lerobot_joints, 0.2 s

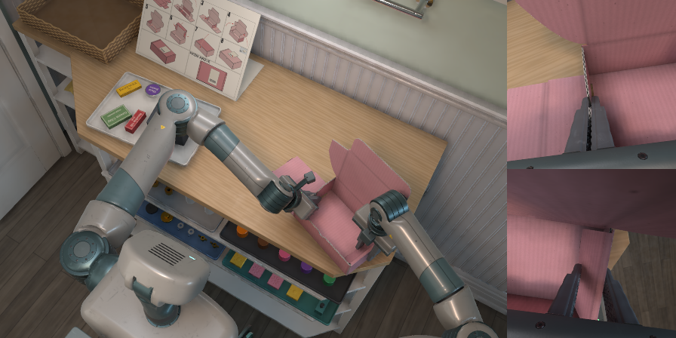R joints 89 53 -81 116 -87 97 -97, 537 -278 899, 0 0 -100, -33 -94 0, 32. L joints 95 14 -101 116 -132 77 -89, 614 -79 880, 61 -22 -76, -34 -94 0, 2. Torso joints 599. Base. Camera -110 -291 2224, 45 27 -85, 54 -84 2
{"right_j1.pos": 88.8, "right_j2.pos": 52.9, "right_j3.pos": -81.0, "right_j4.pos": 116.0, "right_j5.pos": -87.3, "right_j6.pos": 97.2, "right_j7.pos": -97.2, "right_grip.pos": 25, "left_j1.pos": 94.6, "left_j2.pos": 13.5, "left_j3.pos": -101.0, "left_j4.pos": 116.2, "left_j5.pos": -131.6, "left_j6.pos": 76.8, "left_j7.pos": -88.6, "left_grip.pos": 2, "t1.pos": 599.2, "forward.pos": 0.0, "left.pos": 0.0, "turn_left.pos": 0.0}

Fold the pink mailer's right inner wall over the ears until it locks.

{"right_j1.pos": 87.7, "right_j2.pos": 53.1, "right_j3.pos": -81.4, "right_j4.pos": 115.9, "right_j5.pos": -88.1, "right_j6.pos": 96.4, "right_j7.pos": -97.7, "right_grip.pos": 25, "left_j1.pos": 93.8, "left_j2.pos": 13.4, "left_j3.pos": -101.7, "left_j4.pos": 116.1, "left_j5.pos": -132.7, "left_j6.pos": 76.6, "left_j7.pos": -88.2, "left_grip.pos": 0, "t1.pos": 598.1, "forward.pos": 0.0, "left.pos": 0.1, "turn_left.pos": 0.0}
